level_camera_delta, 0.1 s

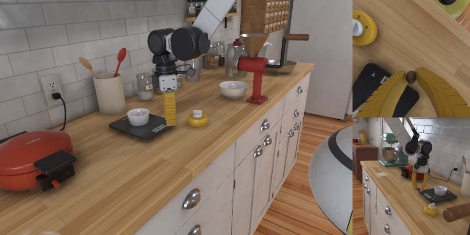R -39 351 769, 1 100 0, 16 -1 -99, 19. Camera 417, -2 40 92, 100 5 0

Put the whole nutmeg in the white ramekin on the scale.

R462493537501500501497
